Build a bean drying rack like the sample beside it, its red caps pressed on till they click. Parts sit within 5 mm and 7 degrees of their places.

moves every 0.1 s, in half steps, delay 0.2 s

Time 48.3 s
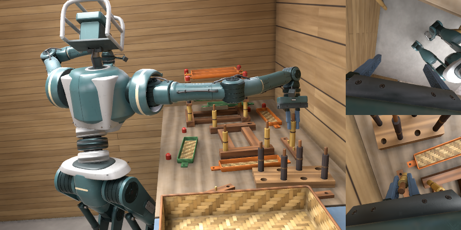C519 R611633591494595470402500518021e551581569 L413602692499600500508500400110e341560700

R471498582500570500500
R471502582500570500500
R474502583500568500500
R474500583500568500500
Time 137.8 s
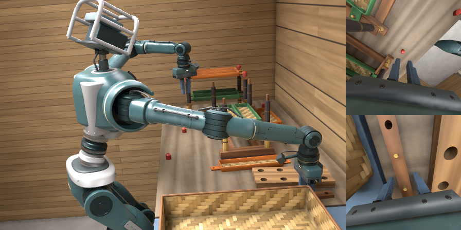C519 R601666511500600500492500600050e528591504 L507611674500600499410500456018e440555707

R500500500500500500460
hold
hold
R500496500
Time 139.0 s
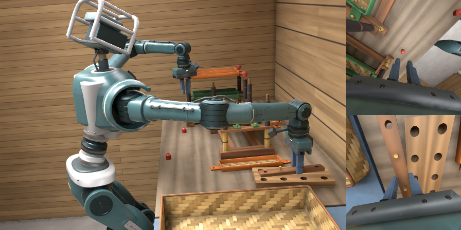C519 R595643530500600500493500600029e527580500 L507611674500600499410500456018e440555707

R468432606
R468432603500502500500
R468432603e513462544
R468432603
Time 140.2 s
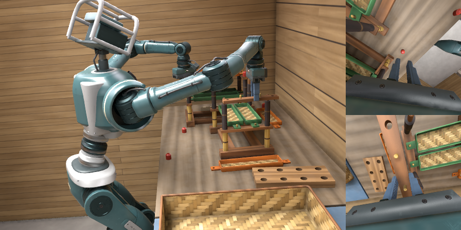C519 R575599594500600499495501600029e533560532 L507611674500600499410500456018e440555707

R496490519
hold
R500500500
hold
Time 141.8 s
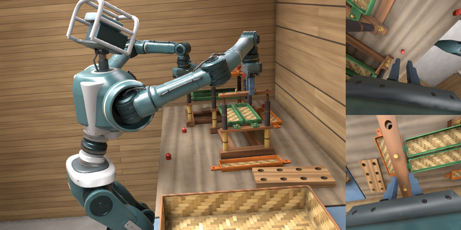C519 R573599602500600499496501600029e533559540 L507611674500600499410500456018e440555707

R500524500
R500526500
R500526500
R500516500
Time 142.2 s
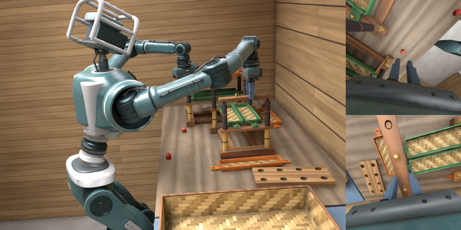C519 R573604602500600499496501600029e534561539 L507611674500600499410500456018e440555707

hold
hold
R500500500500500500515
hold
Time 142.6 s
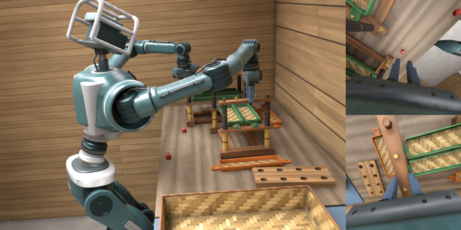C519 R573606602500600499496501600029e534562539 L507611674500600499410500456018e440555707

hold
hold
R500492500 L500488500500500500510
R500480500 L500464500
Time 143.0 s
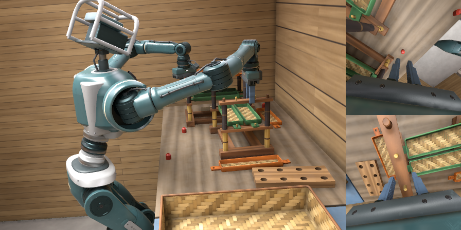C519 R573606602500600499496501600044e534562539 L507611674500600499410500456018e440555707

R500466500 L500436500
R499460498 L499412498
R498468501 L500412500e498464482
L500436500e499470484
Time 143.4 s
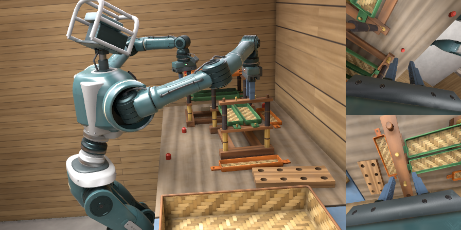C519 R573599602500600499496501600044e533559540 L507598674500600499410500457028e440551706

R500500500 L500464500
hold
hold
hold
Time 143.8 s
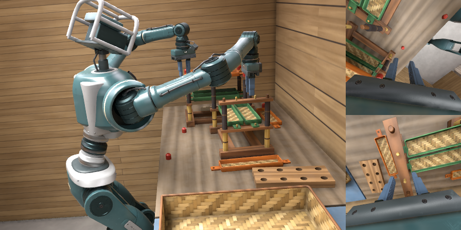C519 R573598602500600499496501600044e533558540 L507589674500600499410500457028e440547703

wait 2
L500500500 B501502499
B503506497
B505511495
B507515493
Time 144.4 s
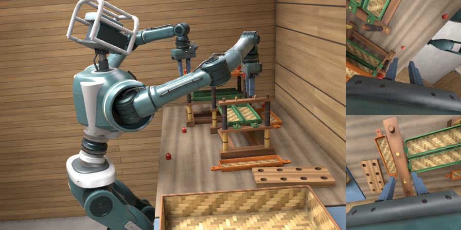C519 R573598602500600499496501600044e533558541 L508589675500600500410500457028e440547704

B508519491
B510523489
B512526488
B513529486
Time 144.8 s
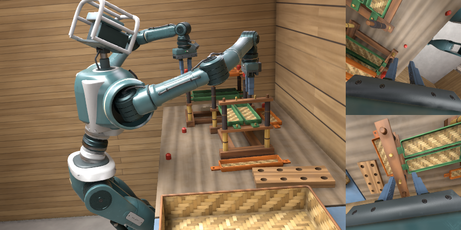C519 R573598607500600499499501600044e531558547 L510589682500600500409500459028e443547713

B514531485
B515533484
B516535483
B517536483
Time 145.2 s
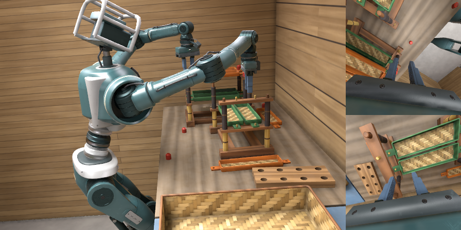C519 R573598616500600499503501600044e529558557 L514589693500600500407500464028e449547727

B517537483
B517537482
B517536482
B516535483
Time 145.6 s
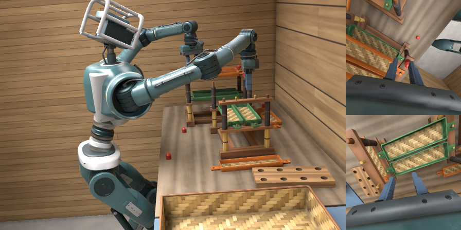C519 R575598626500600499509501600044e527558570 L520589706500600499405500469028e456547743

B515534484
B515532485
B514529486
B512526487
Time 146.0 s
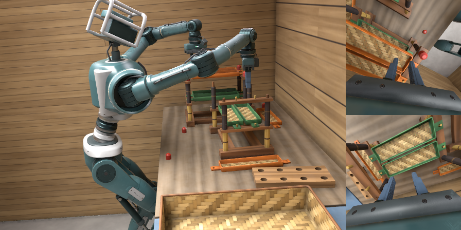C519 R577598635500600499514501599044e526558581 L525589718500600499404500474028e464547758

B510523489
B509520491
B508516492
B506512494
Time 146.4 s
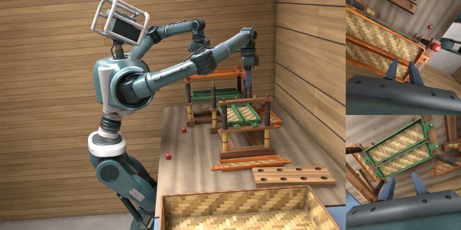C519 R578598641500600499517501598044e526558589 L530589726500600499403500477028e470547768

B503508496
hold
hold
hold
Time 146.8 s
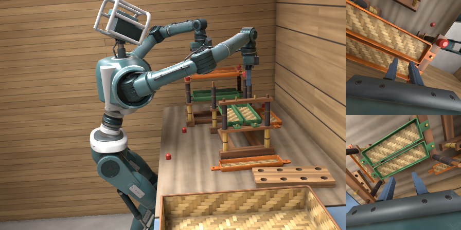C519 R579598643500600499519501598044e526558592 L532589728500600499402500478028e472547772

hold
hold
L509494518497502499500
L517490539
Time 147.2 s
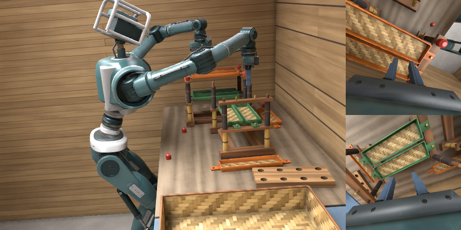C519 R579598643500600499519501598044e526558592 L532589728500600499402500478028e472547772

L530490566493504500500
L540496589489508498500
L541524595486510497500e495530522
L536554586486510497500
